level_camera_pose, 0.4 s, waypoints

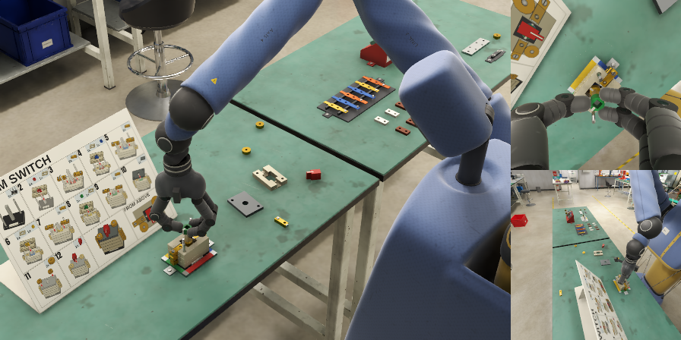R -160 1150 1241, 5 100 -2, 99 -5 -9, 9, tips 0 -18 158, 15 14 160, -15 14 160. Base. Camera 1236, 0 62 79, 100 0 0
R460787560505600498599495491009t500500500i500500500m500500500 B500500500

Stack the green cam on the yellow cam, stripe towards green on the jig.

R460790560504600498600496491000t500504498i500496498m500496498
